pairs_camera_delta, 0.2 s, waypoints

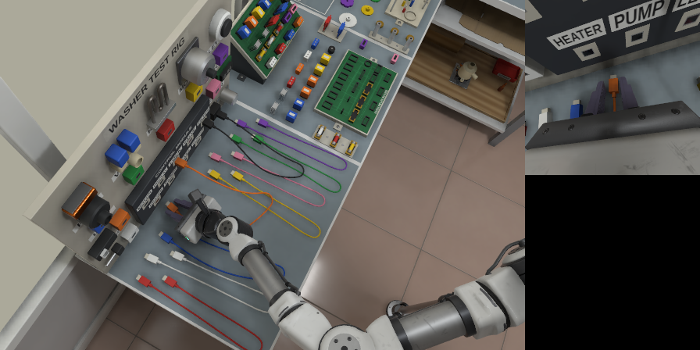R -227 86 1110, -74 -20 65, 53 -76 37, 26. Camera 1095, 9 -39 -92

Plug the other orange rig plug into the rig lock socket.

position x=-3 y=+3 z=+7 rotation rx=+0.0 ry=-0.1 rz=+0.0
